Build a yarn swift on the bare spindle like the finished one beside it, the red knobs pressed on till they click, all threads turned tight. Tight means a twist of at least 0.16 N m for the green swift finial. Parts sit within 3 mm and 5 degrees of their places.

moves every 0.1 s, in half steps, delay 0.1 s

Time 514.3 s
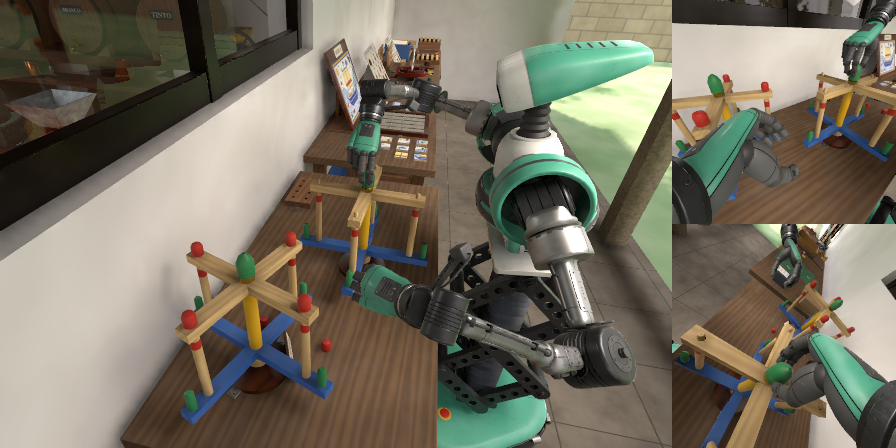C533 R528617484500600501447501415026t514526624i524568625m506567624r491540561l479540555e579584577 L530631394515576563585522453046t515484624i521422625m504423625r487422621l472420609e617638361

R501496497498612501500
R500496496500614500500t504518495i498492498r500500497l500501498e501428460
R500498496500618500500
R498496497500610500500e483438419
R498496497501588502500t505518495r499501498l500501498
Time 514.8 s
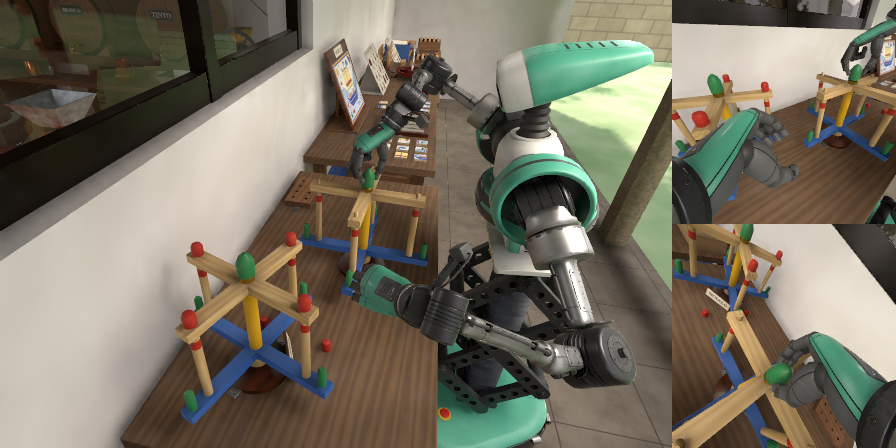C533 R528617484501600499400501499026t514526624i524568625m506567624r491540558l479541553e579568566 L530631394515576563585522453046t515484624i521422625m504423625r487422621l472420609e616638361

R498496497503550501500t503510498i499496499m500496499r500501499l500500499
R498496497502496499500t500501500i500499500m500499500r500500501l500500501
R497496499502446499500t500499500i500501500m500501500e509522541
R497498499500408500500t501499500i500502500m500502500
R500500500500388500500t500499500i500503500m500502500e517558572
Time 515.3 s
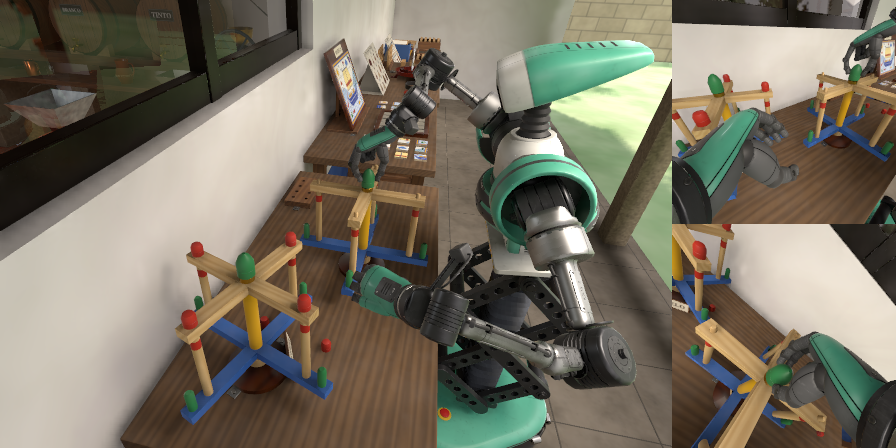C533 R528616483500600500400500495030t514523625i524568625m506568625r491540558l478541553e579570569 L530631394515576563585522453046t515484624i521422625m504423625r487422621l472420609e617638361

R499500503500384500500i500503500m500503500
R498500504499388498500t499499499m500502499
R497500502499390498500m500501500
R498502501499388498500e467582488
R500502500499384498500t501499500r500500502l500500502
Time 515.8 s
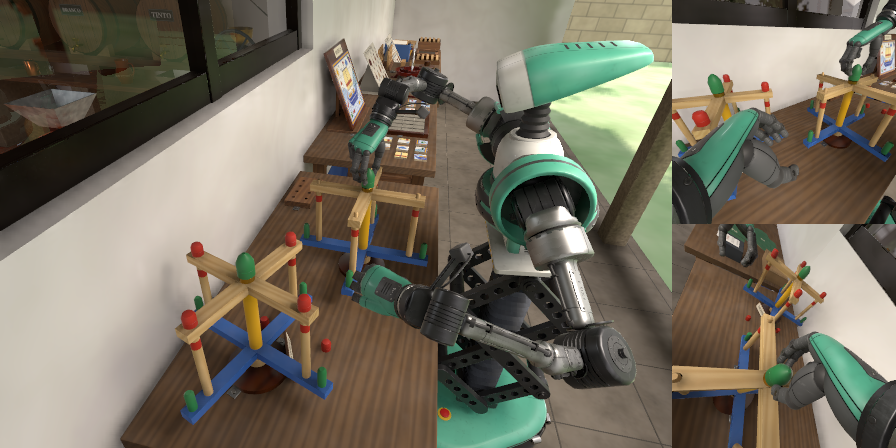C533 R528616483500600501451501413034t514522624i524571625m506571625r491540559l478541553e577587576 L530631394515576563585522453046t515484624i521422625m504423625r487422621l472420609e617638361

R500502500499380498500m500501500r500499503
R500500500497378499500i500501500r500498503l500500503
R502500499497380499500t501502500i500498500m500498500r499500506l501498505e456504410
R502500499500400500500t501504500i500496500m500496500
R502498499501428502500
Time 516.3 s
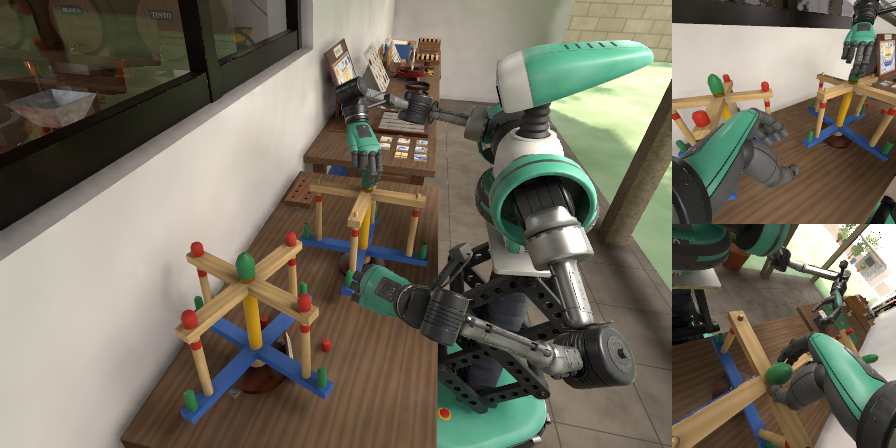C533 R528616483500600499557499418032t515523624i524570625m506570625r490539565l479539559e566594557 L530631394515576563585522453046t515484624i521422625m504423625r487422621l472420609e617638361

R502500499502460499500t500503500i500496500m500496500r500501501
Rt500502500i500499500m500499500
Rt500509498i499496499m500497499r500501498l500500498
Rt501516496i499493498m500494498r500500497
R501500502501504502500t501517496i499492498l501500497
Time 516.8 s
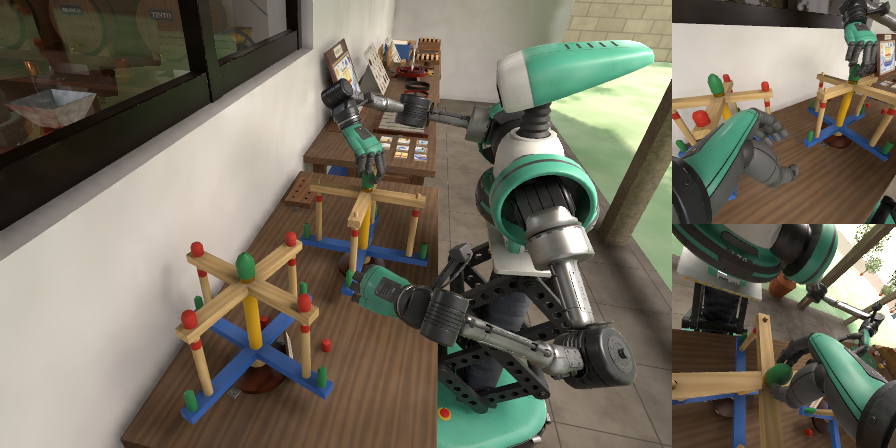C533 R528616483501600500571499430028t515525624i523568625m506567625r490540565l479539559e564594551 L530631394515576563585522453046t515484624i521422625m504423625r487422621l472420609e617638361

R501498502501524502500t502517496i499491498m500492498r500500497
R501498502501550502500m500492497r500500497l501501497e520498556
R500498504499584503500i499491498
R499498503499608503500t502515496i499492498m500493497r500500497l500500498
R499498503498620501500t502517495i499491497m499492497l500500498e552478590
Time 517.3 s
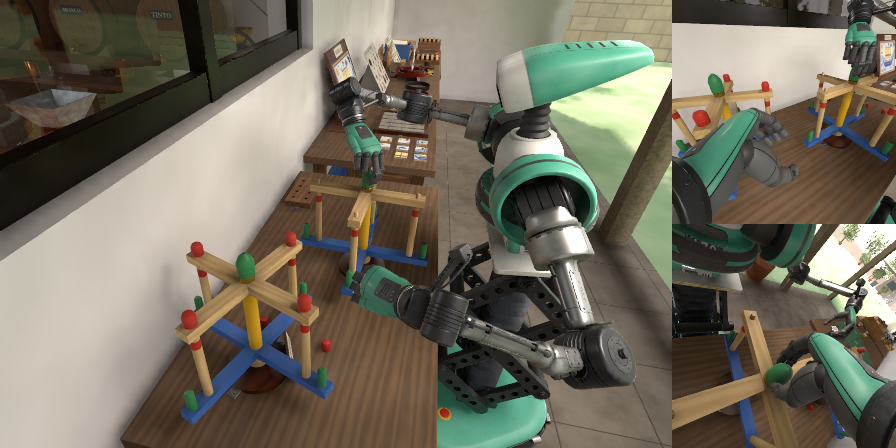C533 R528616483499600501534501406026t515526624i524568625m506567625r490540561l479540555e570594566 L530631394515576563585522453046t515484624i521422625m504423625r487422621l472420609e617638361

R499498503498622501500r500501497l500500498
R501498502498618501500t502516496i499490498l500501498
R500498500498614501500r500501498l500501498e537438526
R500498500498612501500
R500498500498612501500r500501498l500501499
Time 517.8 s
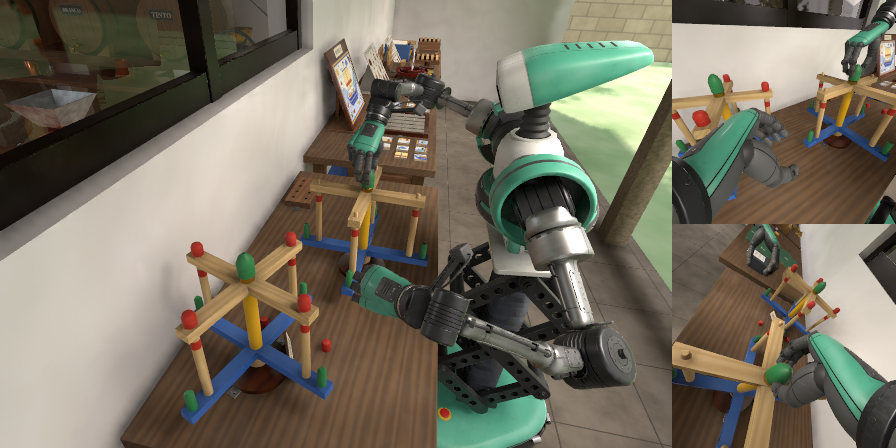C533 R528617484500600501436500423026t515526624i524568625m506567625r490541558l478541552e580580577 L530631394515576563585522453046t515484624i521422625m504423625r487422621l472420609e616638361

R499498498500614500500e499428456
R499498498500618500500
R499498498501606502500t502517495r499502499
R499498498499584503500i498492498m500493498r499501500e484462432
R499498498500538500500t501508498i499496499m500497499
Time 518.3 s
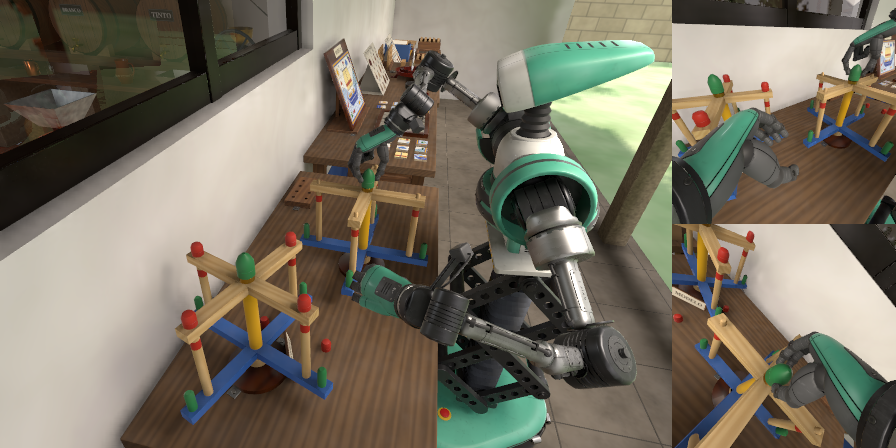C533 R528617484499600501400499510026t514525624i524567625m506566625r490543556l478542551e578566562 L530631394515576563585522453046t515484624i521422625m504423625r487422621l472420609e617638361

R500498500500486500500t501500500i500501500m500501500r501499500
R498498501501436497500t501499500i501502500
R498498501501400497500t501499500i501502500m500502500e519548575
R499500503501386497500t500499500i500503500m500502500
R501500502500386500500t500498500i500503500m500503500
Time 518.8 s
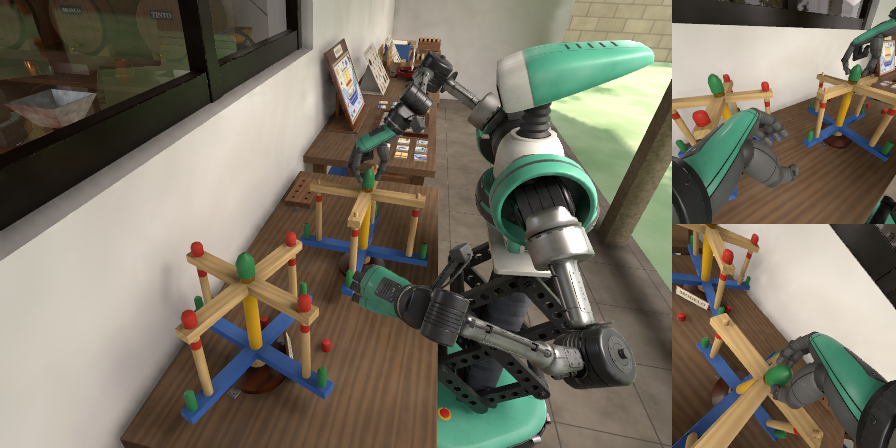C533 R528617484500600501405500470031t515522624i525569625m505568625r491542556l478542551e580574573 L530631394515576563585522453046t515484624i521422625m504423625r487422621l472420609e617638361

R500500500498388501500
R497500499497388499500t500499500i500502500m500502500r500499502l500499502e481580512
R498500501499386498500m500502500r499499504l501497503
R500502500501382497500i499501500m501501500r499499507l501498505
R500500500499380498500m501501500l500499503
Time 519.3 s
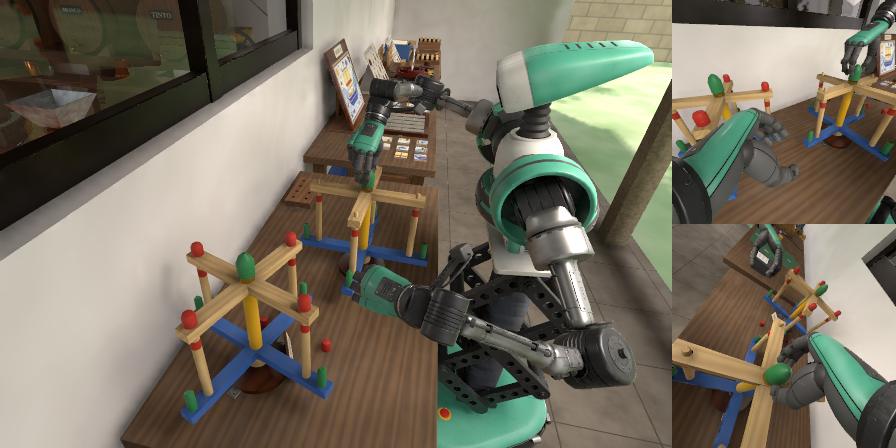C533 R528616484499600501485501401036t515521624i524572625m506572625r490541560l479539554e574591573 L530631394515576563585522453046t515484624i521422625m504423625r487422621l472420609e617638361

R502500499499378498500r500499504l500500502
R502500499500384500500t500504500i500496500m500497500r500500504l500500504e455502408
R502500499500406500500t500505500i500495500m500496500
R502498499500442500500i500495500m500496500
R501500502502496499500t500504500i500499500m500501500
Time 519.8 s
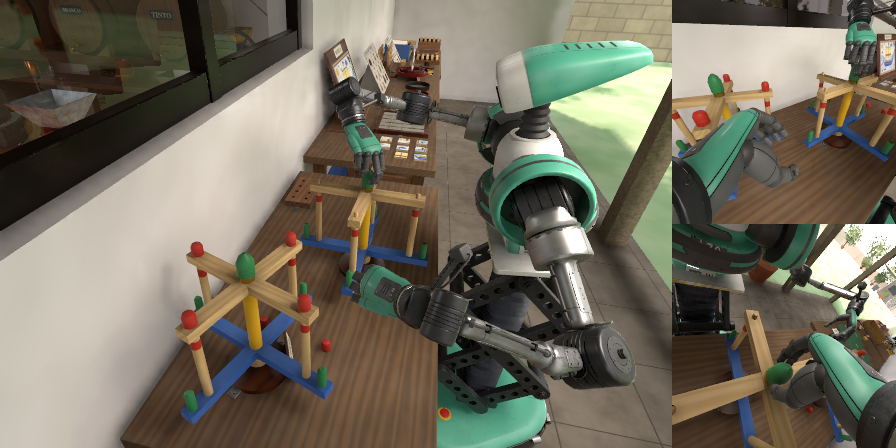C533 R528616483499600499564500423030t515524624i524569626m506570625r490540566l478539559e565594554 L530631394515576563585522453046t515484624i521422625m504423625r487422621l472420609e616638361

R499500503503546501500t500505499i500498499m500499499r500500499e516496542
R499500503501588502500t501512497i499495498m500495498r500500497l501500497
R501500502498610501500t502516496i499491498m500491498e548486595
R500500500498620501500t502515496i498490498m500491498r500500497
R500498500498622501500r500500497l501501497
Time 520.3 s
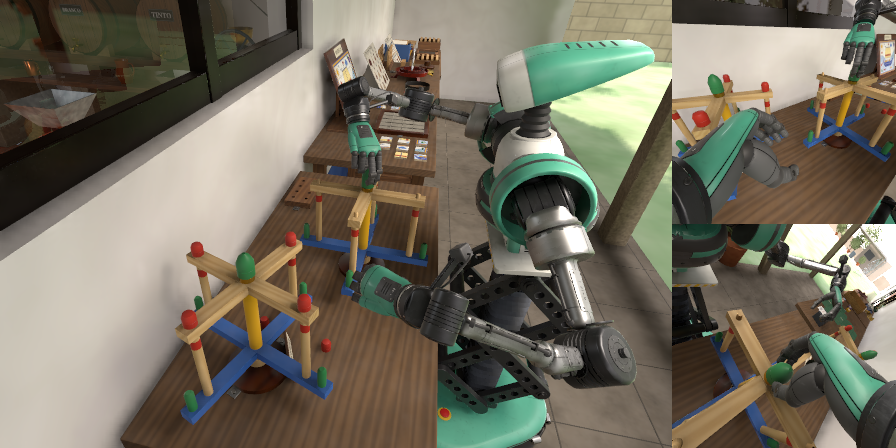C533 R528616484500600501499501400026t514527624i524569625m507568625r490540563l479539557e573591571 L531631394515576563585522453046t515484624i521422625m504423625r487422621l472420609e617638361

R499498498498618501500
R500500500500500500500t505515496r500500497
R502500499t507515496r500500497l500500498
hold
Ri499489497m500496498r500501497l500500498
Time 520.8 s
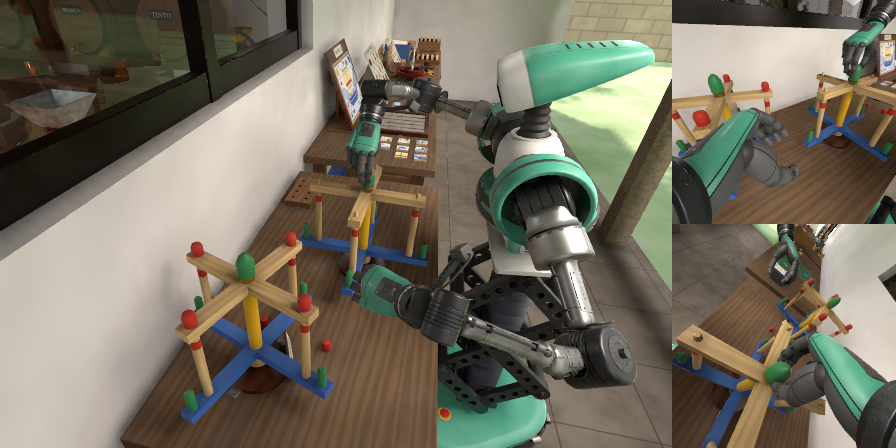C533 R527617484500600501476501403025t517527624i523569626m506566624r490540559l479540553e576590574 L530631394515576563585522453046t515484624i521422625m504423625r487422621l472420609e616638361

hold
R503498501500500500500
Rt501515495r500501499l500501499
hold
hold
Rt500515496r499501499l500501499
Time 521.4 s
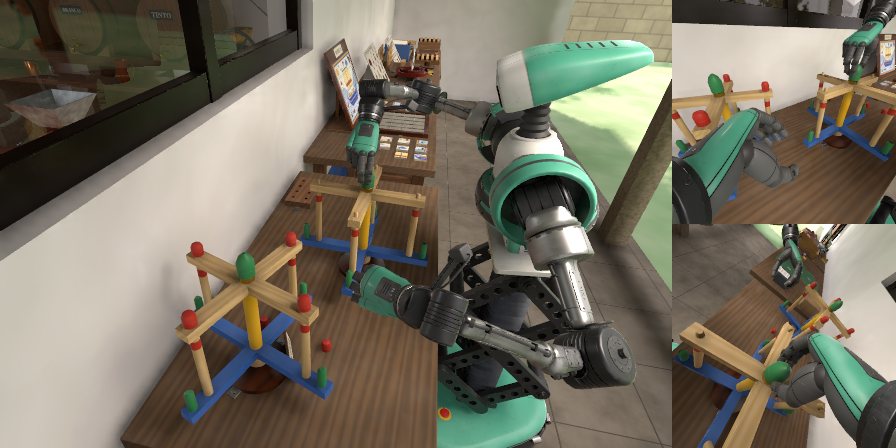C533 R527617484500600501475501403025t516527624i523569625m506566624r490542556l478542551e576590575 L530631394515576563585522453046t515484624i521422625m504423625r487422621l472420609e617638361

R503498501500500500500
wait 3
R504500500500496500500t500510497i499493498m500498499
R506500499502490499500t500502500i500498500m500499500
R508500497502480499500t500499500i500501500m500501500
R505500497500470500500t500498500i500501500m500501500
R503500498500466500500t500498500i500502500m500502500
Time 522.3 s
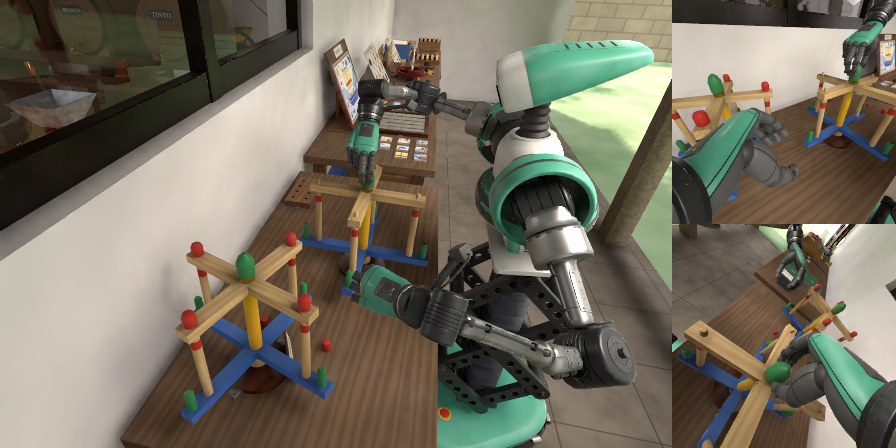C533 R528617484500600502485501401029t515525624i523571626m506568625r490542556l478542551e574591573 L530631394515576563585522453046t515484624i521422625m504423625r487422621l472420609e617638361

R502500499500468500500t501498500i500503500m500502500
R500500500499480498500t500497500i500503500m500503500
R500500500499492498500
Rm500502500r500499502l500499501
Rt499502501i500496500m500498501r500498510l501497509
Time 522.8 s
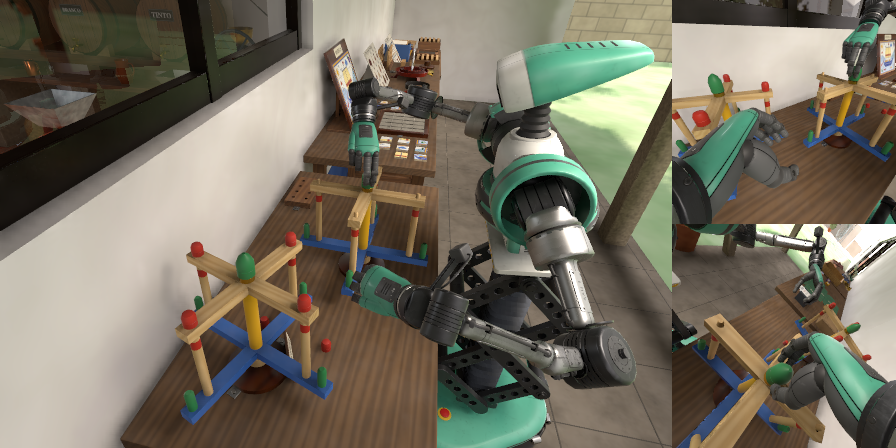C533 R528617483500600501503501400036t516522624i523574626m506572625r490542556l478542551e572593570 L530631394515576563585522453046t515484624i521422625m504423625r487422621l472420609e617638361

Rt499504501i500494500m500496501
hold
Rt500506500i500494500m500495500
Rt501506499i500497500m500497499
Rt502518495i499492498m500492497r500500498l500501498
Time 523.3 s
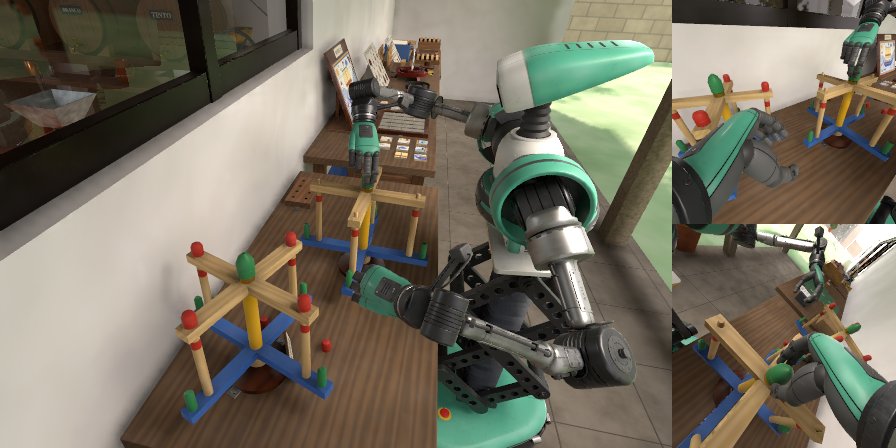C533 R528617483500600501503501400028t515525625i524568626m506568626r490540566l479539560e572593570 L530631394515576563585522453046t515484624i521422625m504423625r487422621l472420609e617638361

Rt503529490i498487496m500487494r500500497l501500497
Rt503532488i498485495m500485494
Rt503532488i498483495m500484494r500500497l501501497
R500498500r500500497l501500497
hold
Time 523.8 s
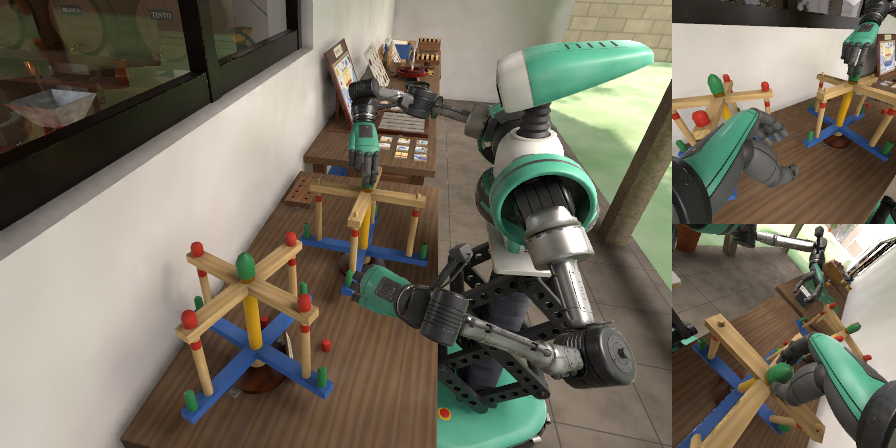C533 R528617483500600501503501400025t516527625i524567626m506567625r490540562l479540555e572593570 L530631394515576563585522453046t515484624i521422625m504423625r487422621l472420609e617638361

Ri498484495r500501497l500500498
Rt502530489i498485495m499485494l500500498
Rt502528490i498486495m499486494r500501497
R500498500501510502500t502526491i498486496m499487495r500501497l500501498
R500498500501518502500i498487496m500487495
R500498500500524500500t502528490i498486496m500487495
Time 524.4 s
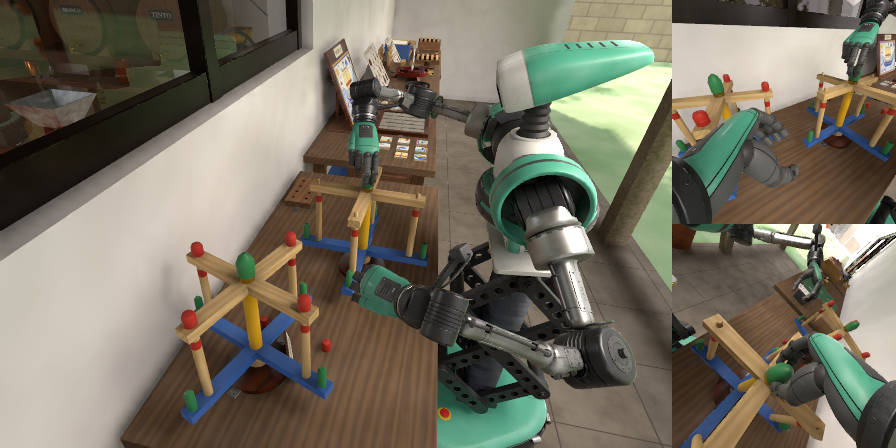C533 R528617484500600501497501400025t515527625i524567625m505567625r490542557l479540552e573592571 L530631394515576563585522453046t515484624i521422625m504423625r487422621l472420609e617638361

R500498500500524500500e511488514
R500498500500524500500t504527490r500501499l500501499
R498498501500524500500
R498498501500526500500t507526491
R498498501500524500500
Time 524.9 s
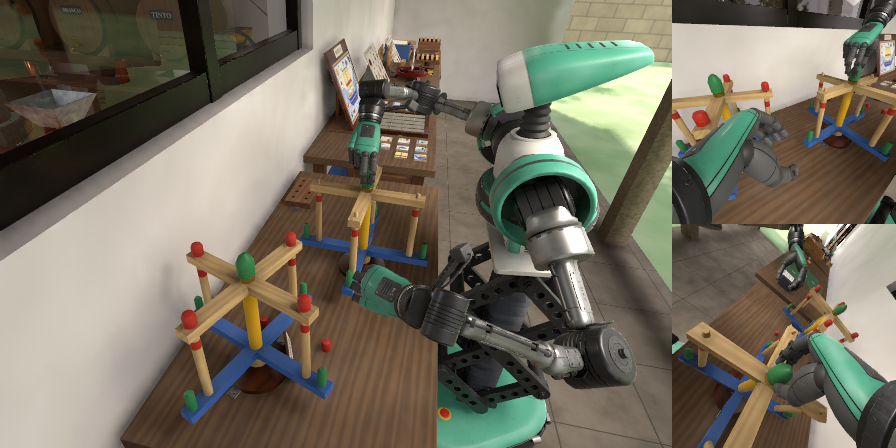C533 R528617483500600501476501403024t511527624i525566625m506567625r490543556l478541551e576590575 L531631394515576563585522453046t515484624i521422625m504423625r487422621l472420609e617638361

R498498501500518500500t509525491i497488496
R498498501501514502500t510525492m500487495
R498498501501512502500t510524492
R498498501500510500500t511524492
R498498501500510500500
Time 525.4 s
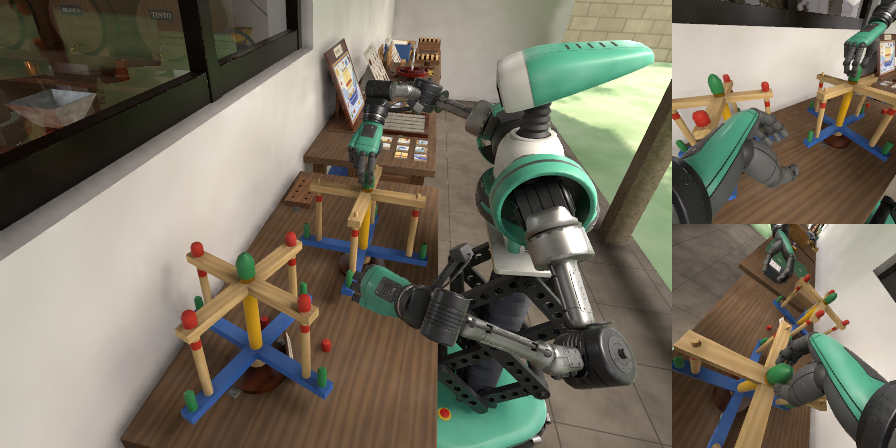C533 R528617483500600501464501407024t511527624i525566625m506567625r490543556l478542551e577589576 L530631394515576563585522453046t515484624i521422625m504423625r487422621l472420609e617638361

R498498501500508500500
R498498501500510500500e506484501
R498498501500510500500t512524492m499488496e507484503
R498498501500510500500e503490501
R498498501500510500500
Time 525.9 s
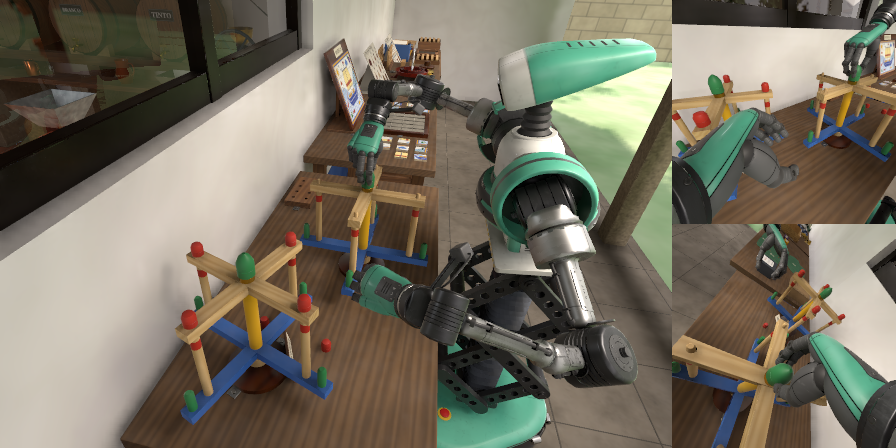C533 R528617483500600501458501409024t512527624i525566625m506567625r490543556l478542551e578587576 L531631394515576563585522453046t515484624i521422625m504423625r487422621l472420609e617638361

R500500500500498500500t513525492i496488496
R500500500
hold
hold
hold
Rt509519494i497490497m500491497
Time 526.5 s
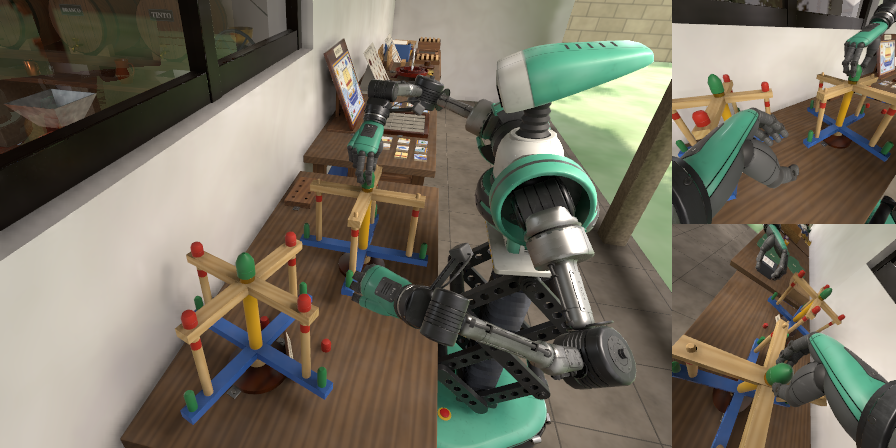C533 R528617483500600501459501409029t513524625i525569625m505568625r490543556l478542551e578587576 L530631394515576563585522453046t515484624i521422625m504423625r487422621l472420609e616638361

Rt503507499i499497499m500497499
Rt500499500i500501500m500501500
Rt500499500i500501500m500501500
Rt500499500i500502500m500502500
Rt500498500i500502500m500502500
Rt501495500i500505500m500505500r500499501l500499501
Rr500497503
Rt501498500i499502500m501502500r500498506l500499504
Rt501500500l501499504
R500494500t501499500i499502500m501502500r500500503l501499506
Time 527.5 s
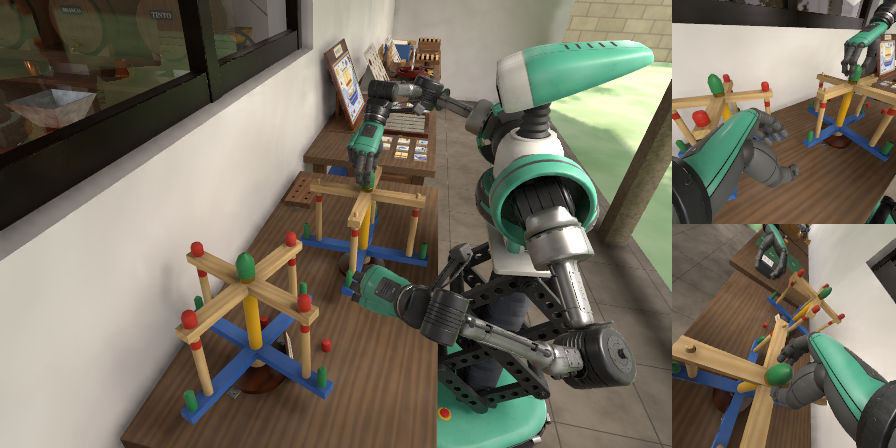C533 R528617483500600501459501409038t514520625i524573625m506573625r490540560l478540553e578587576 L530631394515576563585522453046t515484624i521422625m504423625r487422621l472420609e616638361

R500472500t501493500i500507500m500508500r500500502
R499452506t501498500i500502500m500502500r500500502l500500503
R491456534498494504500t500495500i500504500m500504500r500500502l500500502e513492513
R480476569495488508500t500499500i500501500m500501500r500500502e527510535
R470500596494484509500i500501500m500501500r500500502e535532549
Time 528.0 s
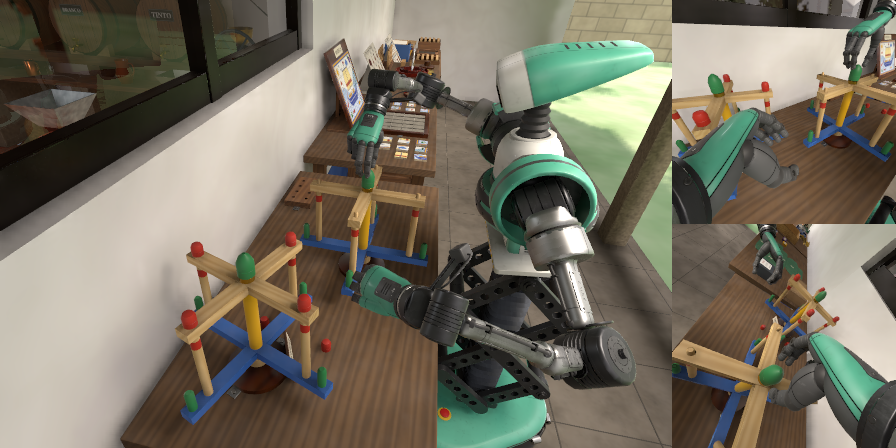C533 R527609488498600500461499408046t515516625i524577625m506577626r490540564l478539559e580586579 L530631394515576563585522453046t515484624i521422625m504423625r487422621l472420609e617637361

R468520607492482510500t500501500i500499500m500499500r500500502e538542549
R466526611492482510500e541544547
R466526608493482511500t500503500i500498500m500498500e539540539
R468528607492480510500t500507499i500497500m500497499e533536531
R468528607492480510500t500502500m500498500
